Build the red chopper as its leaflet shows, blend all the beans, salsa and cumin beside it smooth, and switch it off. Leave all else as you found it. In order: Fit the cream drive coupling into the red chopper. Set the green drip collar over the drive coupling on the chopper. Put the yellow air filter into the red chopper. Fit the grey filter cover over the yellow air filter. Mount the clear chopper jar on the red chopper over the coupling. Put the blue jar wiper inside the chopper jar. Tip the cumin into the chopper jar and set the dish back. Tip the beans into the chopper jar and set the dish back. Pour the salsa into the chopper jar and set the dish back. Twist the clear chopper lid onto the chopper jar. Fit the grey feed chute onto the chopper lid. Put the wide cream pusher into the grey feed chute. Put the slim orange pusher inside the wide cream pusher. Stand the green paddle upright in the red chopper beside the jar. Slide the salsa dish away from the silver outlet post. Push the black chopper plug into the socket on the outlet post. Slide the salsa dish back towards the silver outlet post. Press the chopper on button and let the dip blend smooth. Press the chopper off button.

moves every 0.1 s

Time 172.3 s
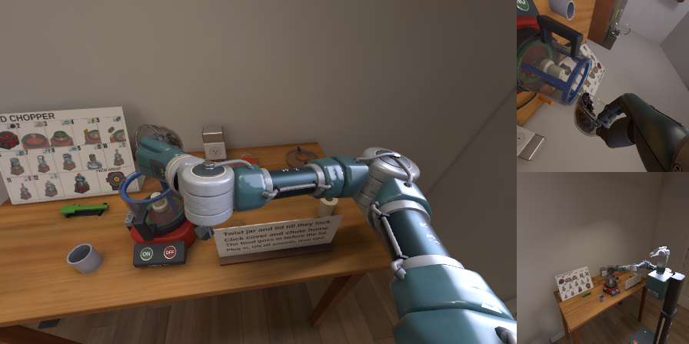C543 R453568342492522597400496493000t514541624i524552625m506555626r490543556l478542550e558568318

R495499492510500494500
R495499491510500495500t512544470i494478488m498470477
R495499492510500495500
R495499492511500495500
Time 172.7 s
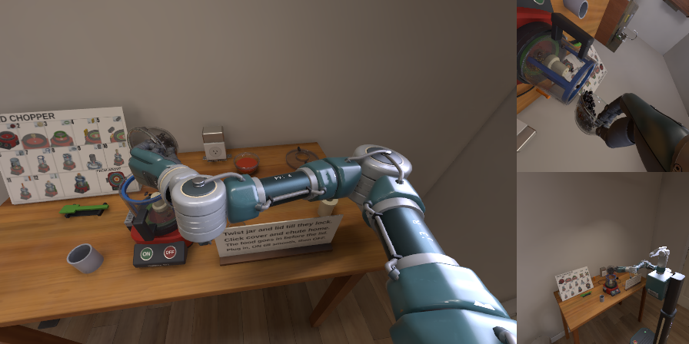C543 R451567339493509599400506493000t515541624i524552625m506555626r490543556l478542550e555567318

R495499492511500495500e493493502
R495500491511500494500e490494501
R495500491511501494500e491495502
R494501490510500495500
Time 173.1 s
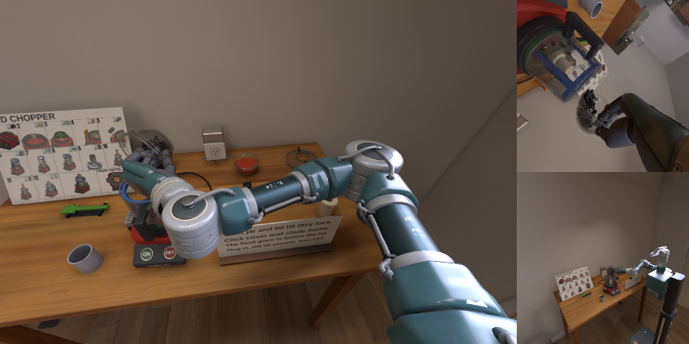C543 R449567336494495600401515495000t515541624i524552625m506555625r490543556l478542550e551565319

R495501491510500495500
R495501491510500495500
R495501491511500495500
R494501491511500494500
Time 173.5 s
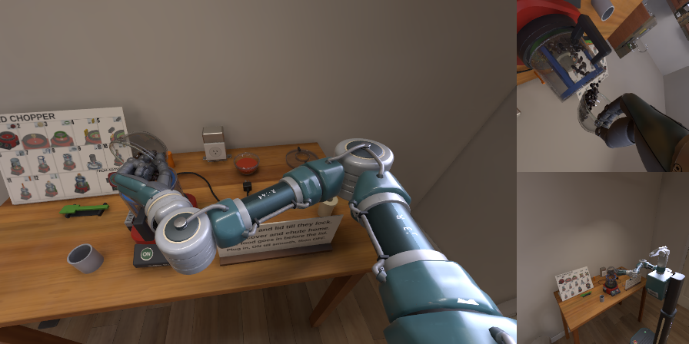C543 R448567333493483598403522497000t515541624i524552625m506554625r490543556l478542550e547564320

R495502491510500494500
R494503491510500494500
R495503491510500495500
R495503491511500495500
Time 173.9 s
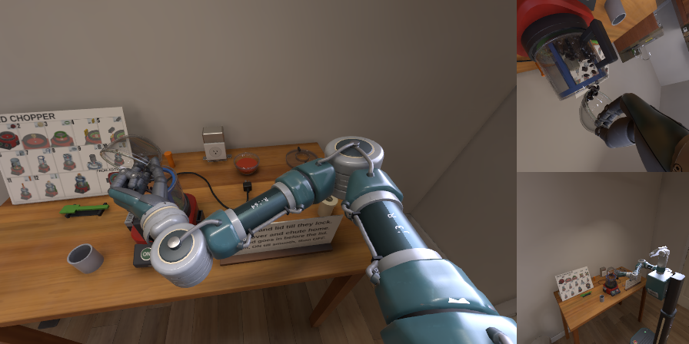C543 R446568330490469595405532501000t516540624i524552625m506553624r490543556l478542550e543563320

R495503491511500495500
R495504492510501494500t510545469m498473479
R495504492510501494500
R495504493509500495500e491494500
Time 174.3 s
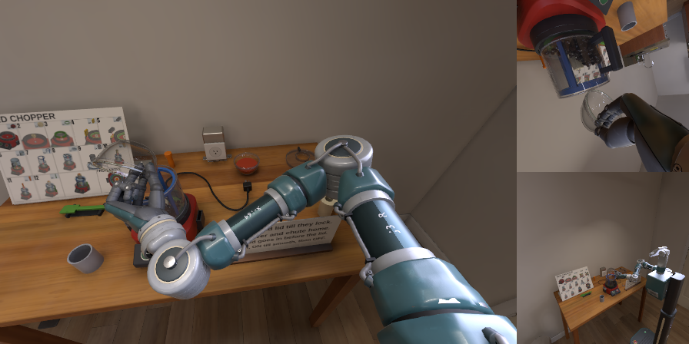C543 R444569327488458590408538506000t516540624i524552625m506553624r490543556l478542550e539562320

R497502495506500497500e494494500
Re498498500
hold
hold
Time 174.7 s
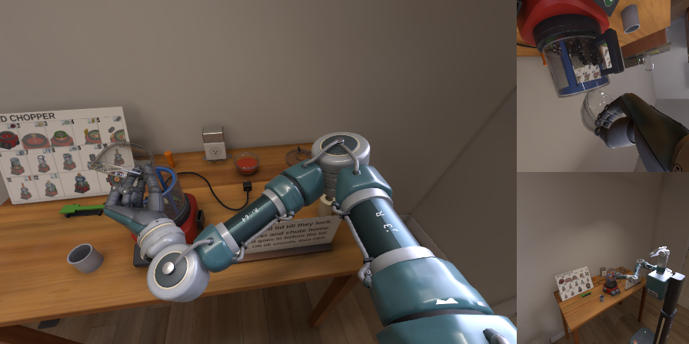C543 R444569326487454588409541508000t516540624i524552625m506552624r490543556l478542550e538561320

Rt509546469m498475480
hold
hold
hold
hold
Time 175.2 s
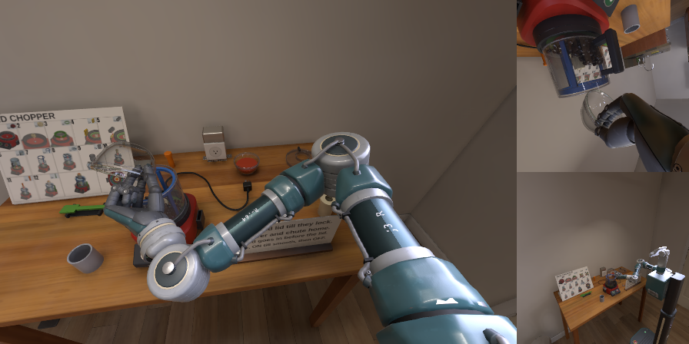C543 R444569326487454588409541508000t516540624i524552625m506552623r490543556l478542550e538561320

hold
hold
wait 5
Rt508546469m498475481
hold
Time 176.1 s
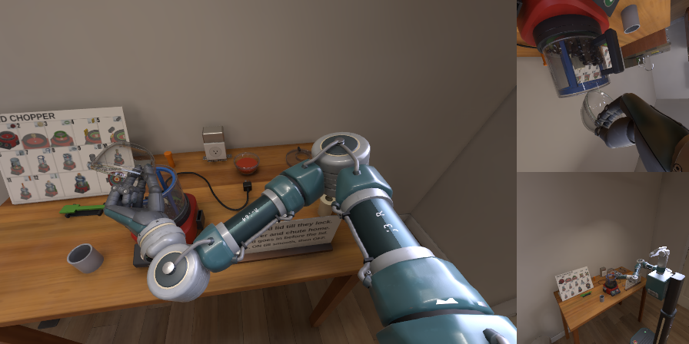C543 R444569326487454588409541508000t516540624i524552625m506553624r490543556l478542550e538561320

hold
hold
hold
hold
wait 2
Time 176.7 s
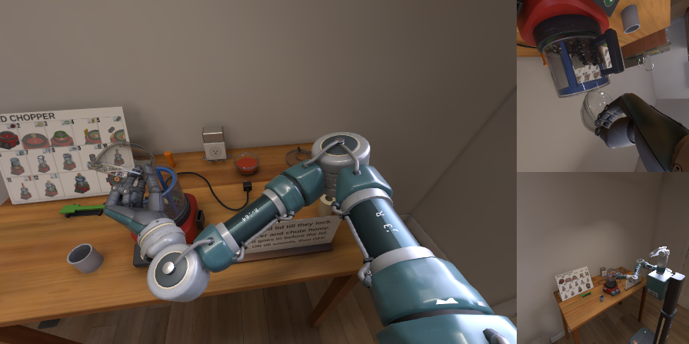C543 R444569326487454588409541508000t516540624i523552625m506553624r490543556l478542550e538561320

hold
hold
hold
hold
hold
Rt508546469m498476482
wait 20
Rt507546469i494479488m498476483
hold
hold
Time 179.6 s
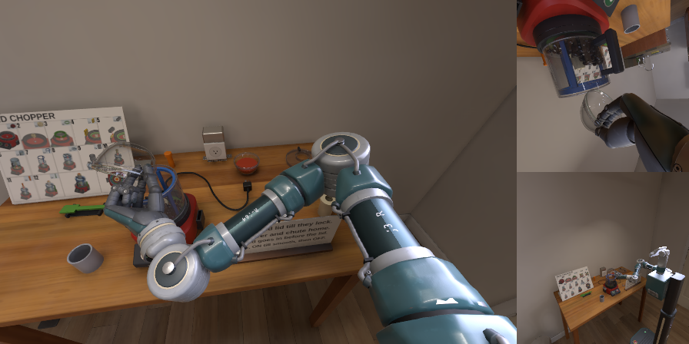C543 R444569326487454588409541508000t515540624i524552624m506553624r490543556l478542550e538561320

hold
Ri494480490
hold
hold
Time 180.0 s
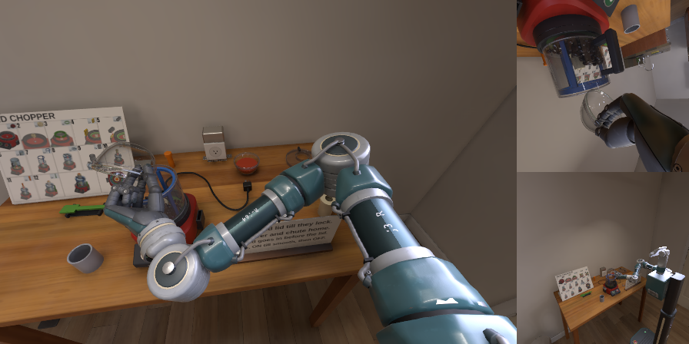C543 R444569326487454588409541508000t515540624i523552625m506553624r490543556l478542550e538561320

Ri495478488
hold
hold
hold
hold
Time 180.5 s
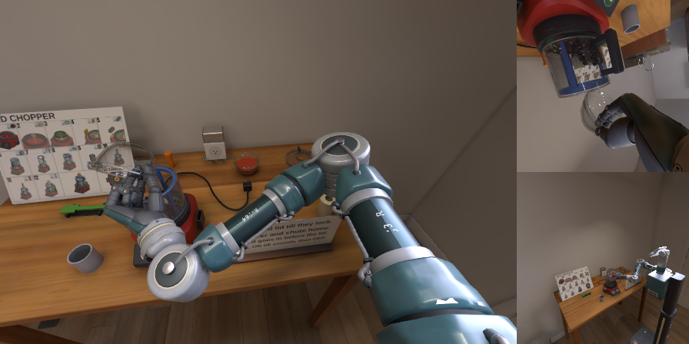C543 R444569326487454588409541508000t515540624i523552625m506553624r490543556l478542550e538561320

hold
hold
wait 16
Rt507546469m498477484
hold
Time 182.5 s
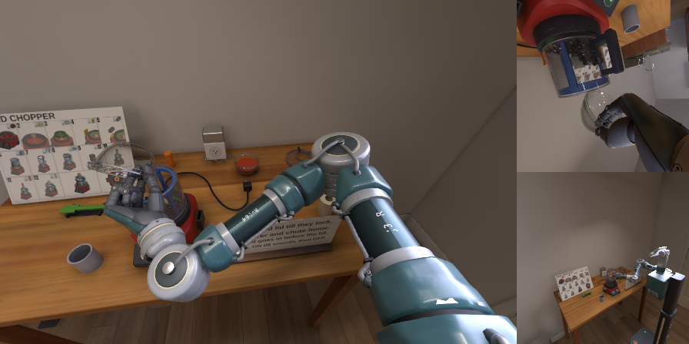C543 R444569326487454588409541508000t515540624i523552625m506553624r490543556l478542550e538561320

hold
hold
hold
hold
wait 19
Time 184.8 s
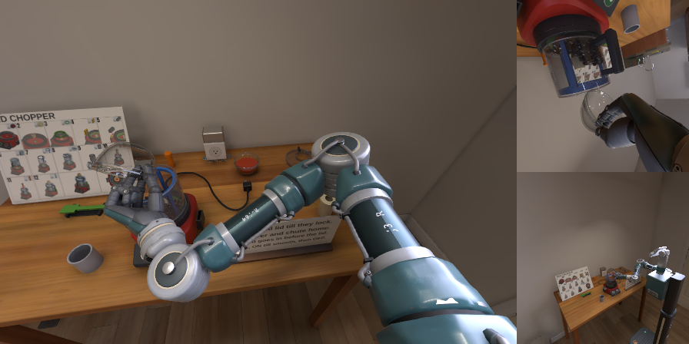C543 R444569326487454588409541508000t515540624i523552625m506553624r490543556l478542550e538561320

hold
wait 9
R500496501497500502500
R502492504493500505500
R506485509486500509500
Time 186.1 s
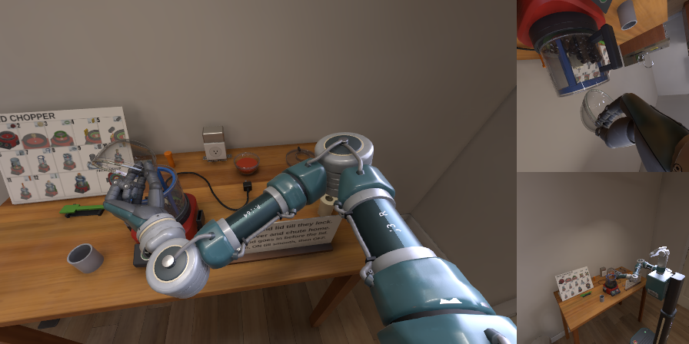C543 R444567328489460591407537505000t515540624i523552625m506553624r490543556l478542550e539561320

R509482514479499512500
R511482518475499515500
R511485519474500516500
R511488519474500516500e524502497
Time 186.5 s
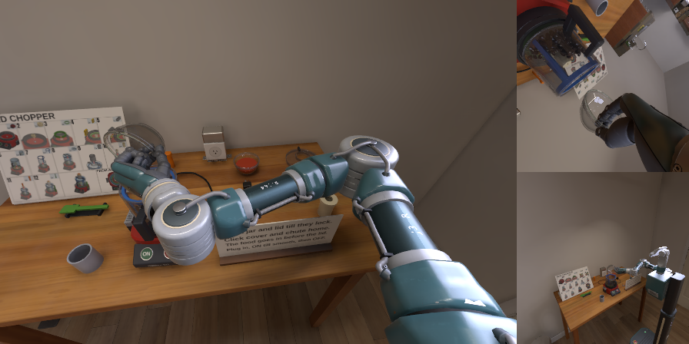C543 R449562335494492599402517495000t514540624i523552625m506553624r490543556l478542550e548562320

R510491518474500515500
R510494517474499515500
R509496516474499515500t507546468i495480489
R509498514473498515500
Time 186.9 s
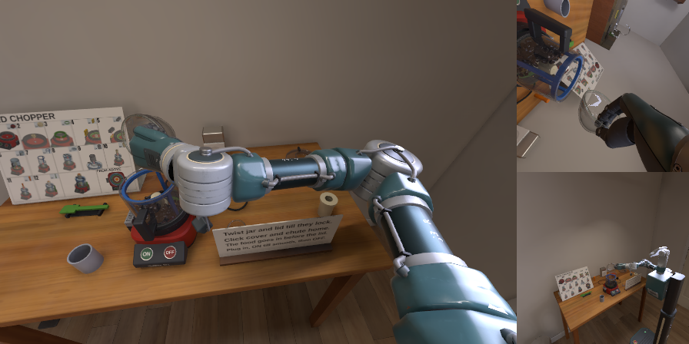C543 R453562342491527596401493493000t514540624i524552624m506554624r490543556l478542550e557564318

R508500511473497515500
R508500510474496515500t508546469i495484492m498475483
R507499510474496515500
R507497511474498515500
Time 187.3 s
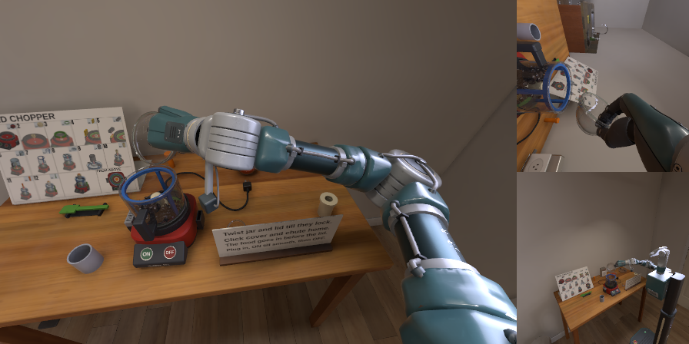C543 R456563346478557579405470495000t513541623i521553625m506555625r490543556l478542550e566568315

R508497511474499515500i496478488m498474482
R513497511475498513500i496476487
R521498510477496510500
R536498511481493505500t510545469i495480489
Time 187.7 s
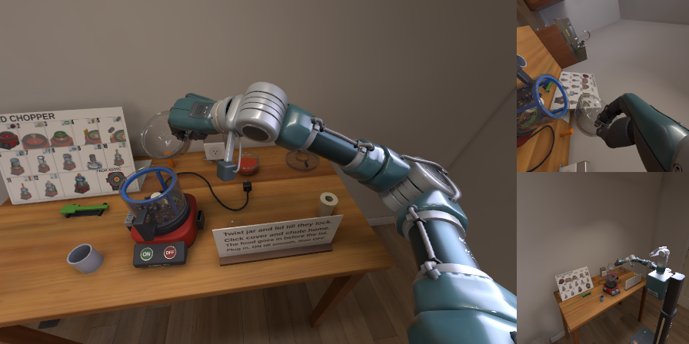C543 R463563350464576555411454505000t513541624i524552625m506555625r490543556l478542550e573570312

R548500510485490501500i495482490
R555501510487488499500
R555503510487487499500
R552507510486487498500
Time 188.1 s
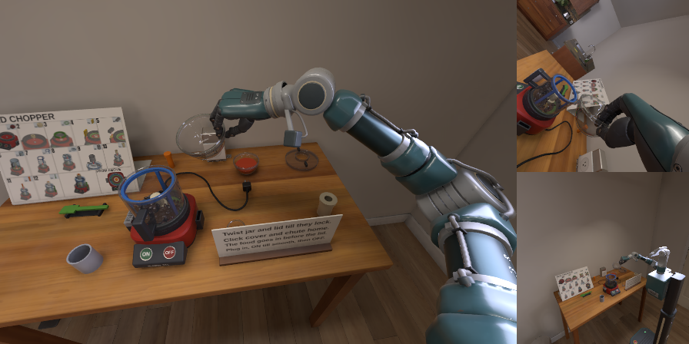C543 R482564353458583536411455500000t514541623i524553625m506555625r490543556l478542550e587569304

R549512509487487498500
R545518507488488498500i495480489m498473481
R541523506490490499500
R537528505492493499500
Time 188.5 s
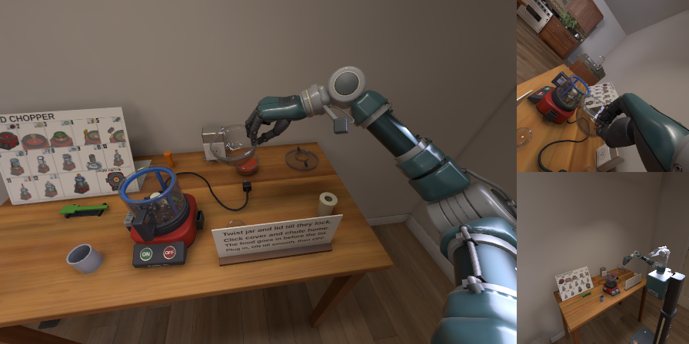C543 R502572356455588513411455493000t514542623i523553625m506555625r490543556l478542550e592574300

R533532505495495499500
R530537504496496499500t509544470i495478489e508512490
R527541504496496499500e507510491
R526544504495496499500
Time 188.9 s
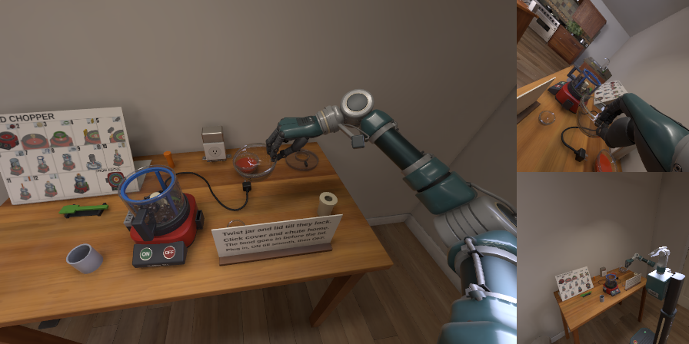C543 R513585358455589506411456490000t514542623i523553625m506555625r490543556l478542550e595578295

R525544504496496499500
R525544503496496499500
R524543503496496499500
R522539503496496500500
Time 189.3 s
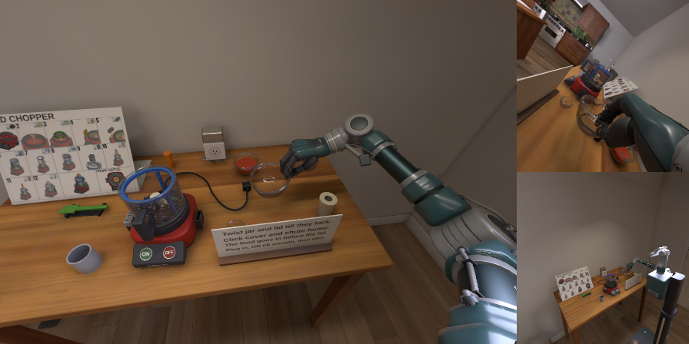C543 R525606359456590498411456488000t514541623i523553625m506555625r490543556l478542550e596584293

R519534503497497500500
R514524501498498499500
R508515500499499499500
R503506499
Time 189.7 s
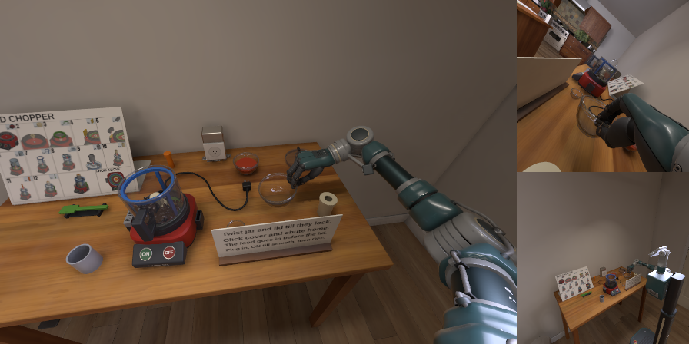C543 R531615360456590494411456487000t514541623i523553625m506555625r490543556l478542550e594587293

hold
hold
hold
hold
R500502499499499502500
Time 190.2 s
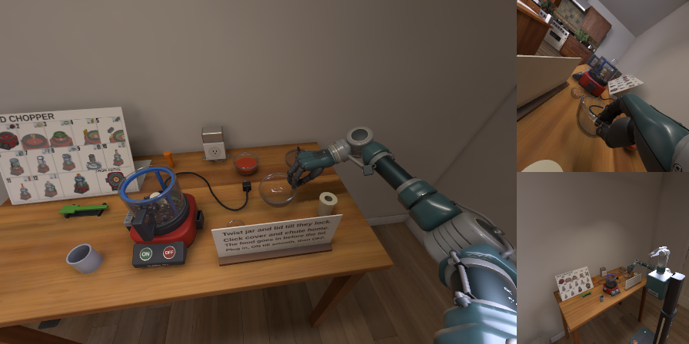C543 R531615360456590494411456487000t514541623i523553625m506555625r490543556l478542550e594587293

R500507499497499504500t510544470i494478488e495502504
R501514499495498506500
R501518500495498508500
R501520500495498508500i494480489
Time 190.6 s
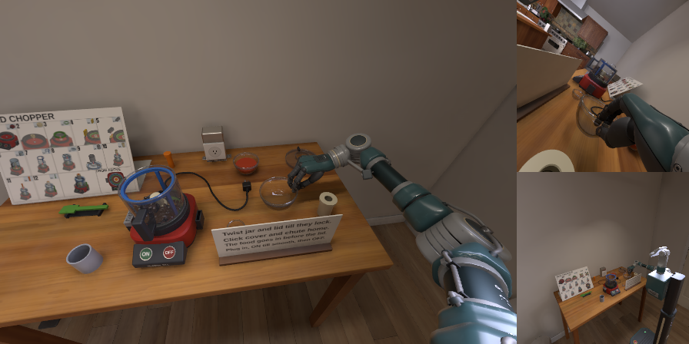C543 R531620360450586488415449487000t515541624i525553625m506555625r490543556l478542550e591590294

R501518499496498507500
R500514498
R499511498i494477488
R499505499500500500500
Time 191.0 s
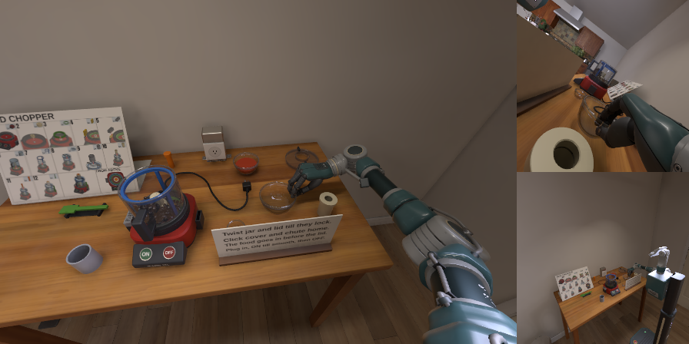C543 R532626360445582484419443488000t515541624i524554625m506554625r490543556l478542550e587593295

hold
hold
hold
Rt505529485i496486493m499484490
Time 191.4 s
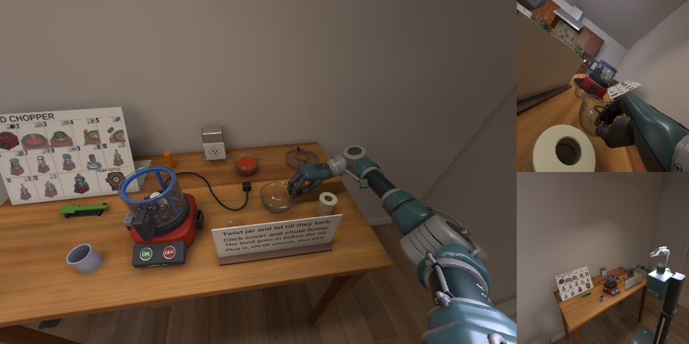C543 R532627360445582484419443488000t515541624i524554625m506554625r490543556l478542550e587594296

Rt501505498i499498499m500497498
Rt500499500i500501500m500501500
Rt500499500i501501500m500501500
Rt500499500i500502500m500502500
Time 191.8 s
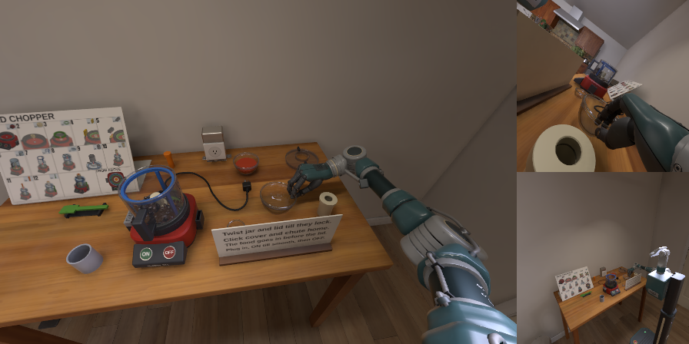C543 R532627360445582484419443488002t515539624i524556626m506556625r490543556l478542550e587594296

Rt500498500i500502500m500502500
Rt500492500i500507500m500507500r500498502l501499502
Rt500487500i500512500m500514500r500499504l500499503
Rt500485500i500515500m500520499r500498507l501498506
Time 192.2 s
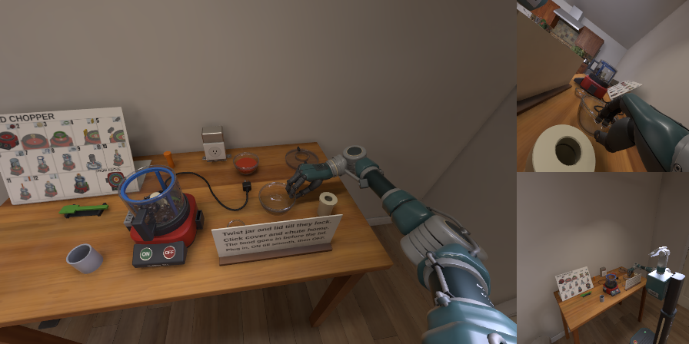C543 R532627360445582484419443488016t515532624i524562625m506564625r490542557l478541552e587594296

Ri499510500m500513499l500499504
Rm500503500r500500504
Rm500497501r500500502l500500502
Rr500500502
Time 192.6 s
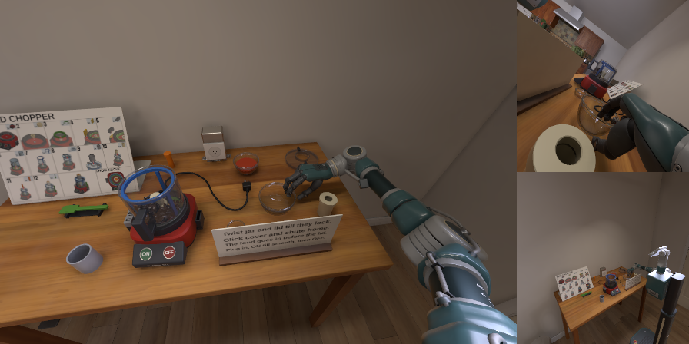C543 R532627360445582484419443488036t515522624i523572626m506574625r490541563l478540556e587594296

Rm500498500
Rr500500502l501500502
Rr500499501
Rr500499501
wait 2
R501495499
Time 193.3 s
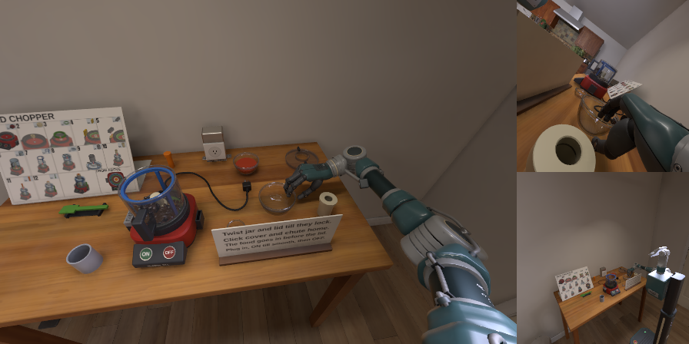C543 R532627360445582484419443488036t515521624i523572626m506573625r490540566l479539559e587594296

R503489500
R506479501
R507472503500501500500
R500468507501507500500
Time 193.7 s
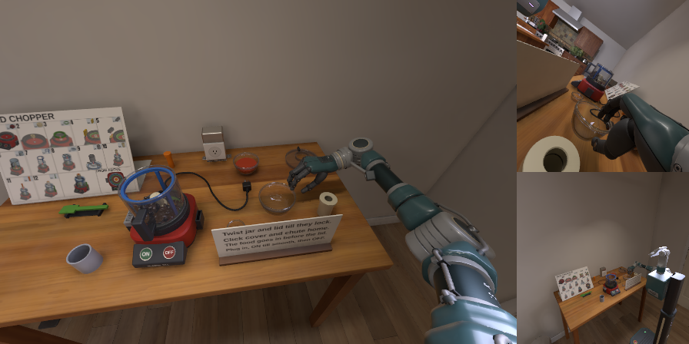C543 R534618362445582485419443489036t515521624i523572626m506572625r490540566l479539559e588591296

R487469511501514499500e513491494
R471477516502523499500e516496489
R460486520502529499500
R455495521502533499500
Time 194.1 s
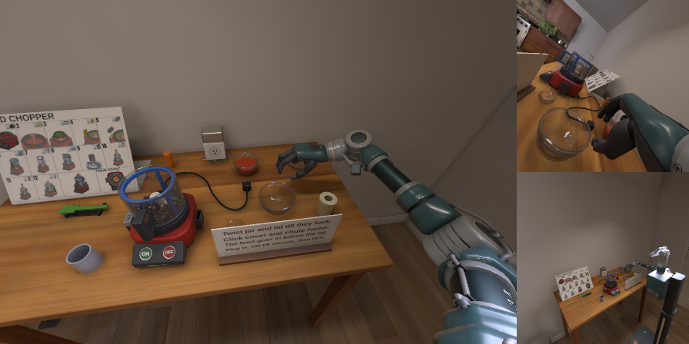C543 R522610370445583505418445515036t515521624i523572626m506572625r490540566l479539559e594589292

R455500521503534500500
R457506519503531500500
R461511517503525500500
R471510513503518500500e495494508
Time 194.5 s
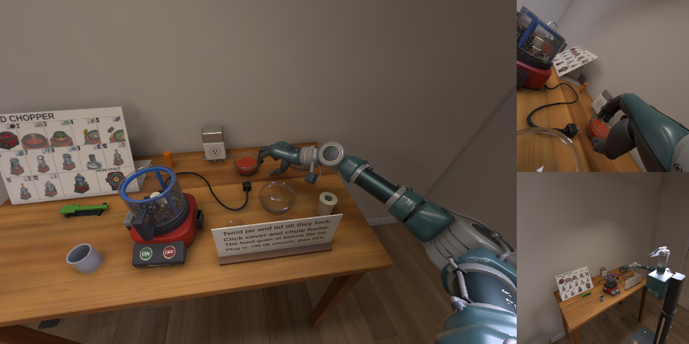C543 R507613379452583527429445543036t515521624i523572626m506572625r490540566l479539559e595589291

R481508508502511500500
R491504503
R496502499501502500500
hold
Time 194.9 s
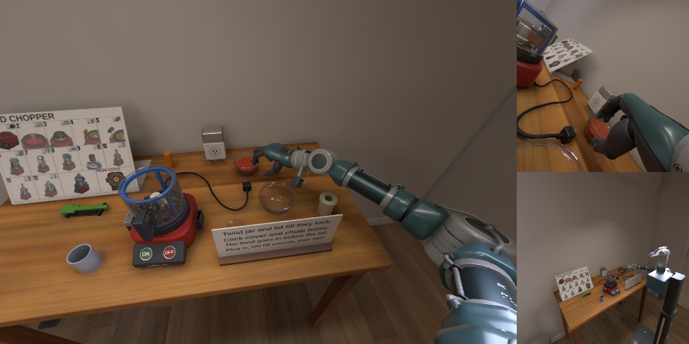C543 R504615381454583532432444548036t515521624i523572626m506572625r490540566l479539559e594588293

hold
R499500499500500500500
hold
hold
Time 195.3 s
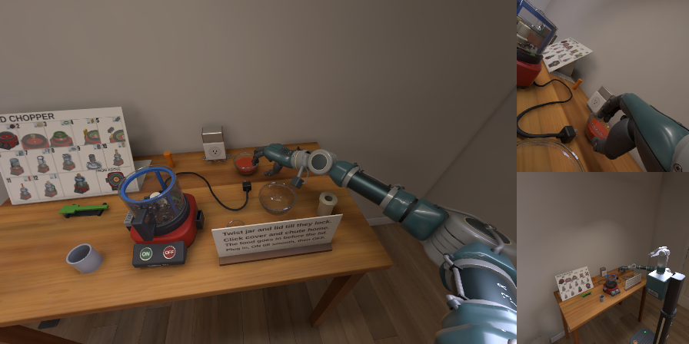C543 R504615381454583532432444548036t515521624i523572626m506572625r490540566l479539559e594588293

B503500500
B513500499
B525500498
B535501497
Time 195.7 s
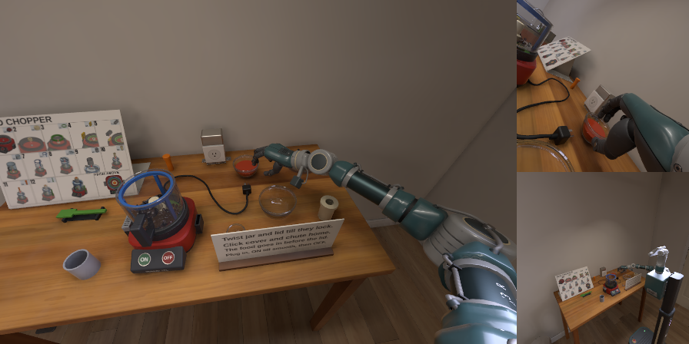C541 R504616385454583533432444548036t515521624i523572626m506572625r490540566l479539559e594589295

B536501497
B528501497
R499497496 B514500498
hold
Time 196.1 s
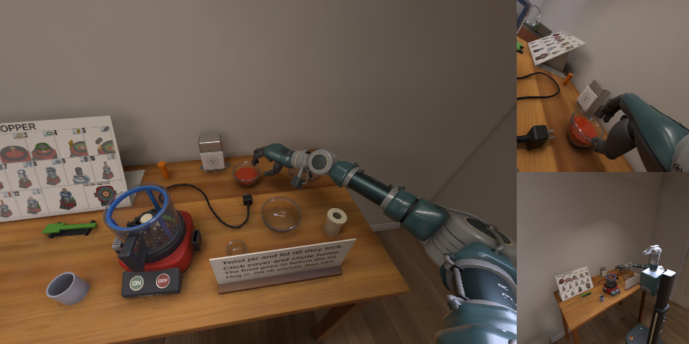C542 R503614378454583532432444547036t515521624i523572626m506572625r490540566l479539559e594586289

hold
hold
hold
hold
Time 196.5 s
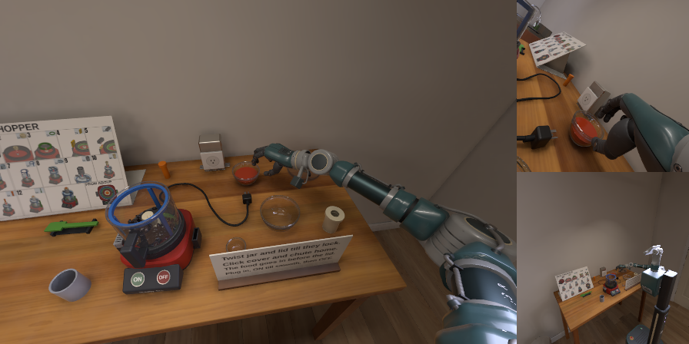C541 R504613384454583532432444548036t515521624i523572626m506572625r490540566l479539559e594586295

hold
hold
hold
hold
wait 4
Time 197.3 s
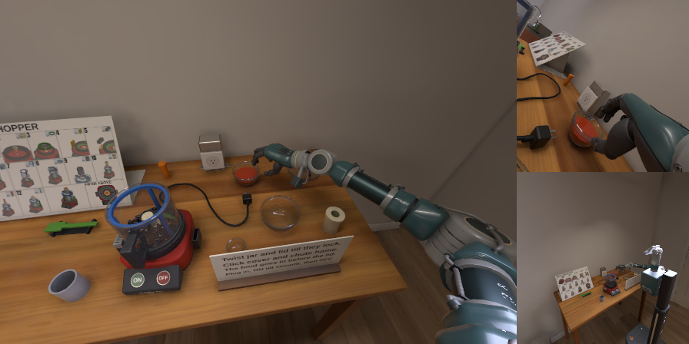C541 R504613384454583532432444548036t515521624i523572626m506572625r490540566l479539559e594586295

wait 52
R498500499
R496505500
R493511501
R491518502
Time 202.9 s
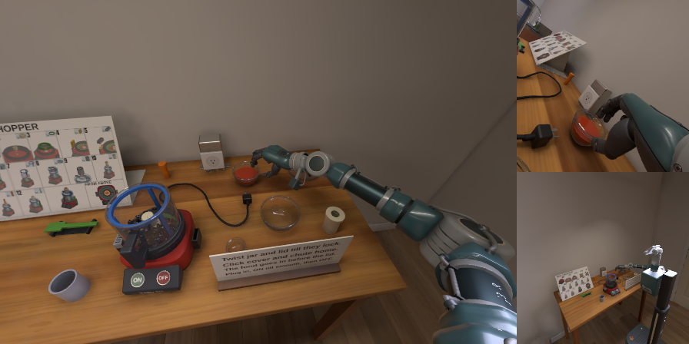C541 R503616384454583532432444548036t515521624i523572626m506572625r490540566l479539559e593587295

R490522503
R491522503
R493519502
R495512501
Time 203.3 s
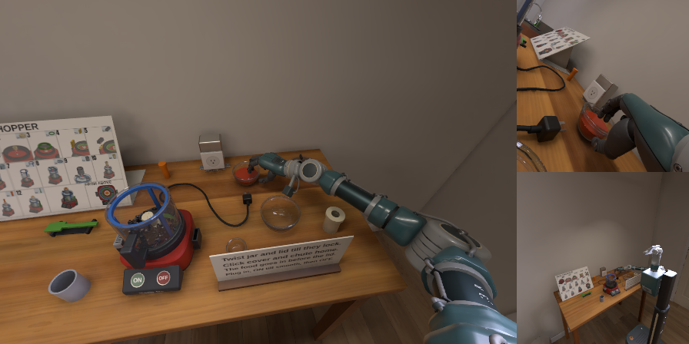C541 R500625386454583532432444548036t515521624i523572626m506572625r490540566l479539559e588593296

R497508500
hold
hold
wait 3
Rt500504500i500495500m500496500
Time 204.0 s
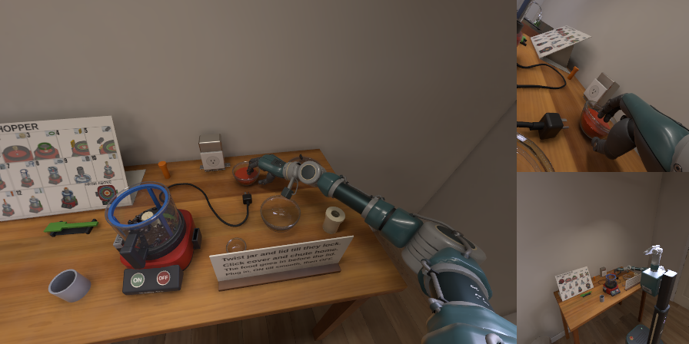C541 R500626386454583532432444548036t515521624i523572626m506572625r490540566l479539559e587594296

Rm500495500
Rt500504500i500495500
Rt500503500i500494500m500495500
Rt500503500i500495500m500495500
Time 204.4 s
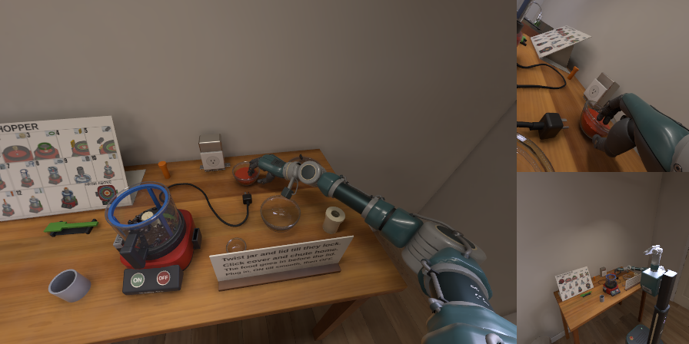C541 R500626386454583532432444548024t515526624i523565626m506566625r490540566l479539559e587594296

Rt500503500i500494500m500495500
Rt500503500i500494500m500495500
Rt500503500i500494500m500495500
Rt500504500i500494500m500495500
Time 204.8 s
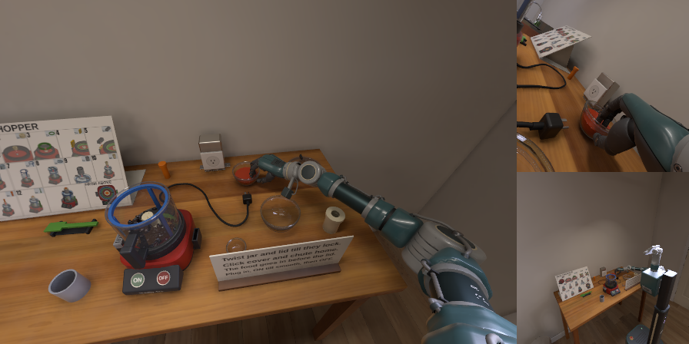C541 R500626386454583532432444548016t515529624i523559626m506561625r490540566l479539559e587594296

Rt500504500i500494500m500495500
Rt500504500i500494500m500495500
Rt500504500i500495499m500495500
Rt500504500i500498499m500495500
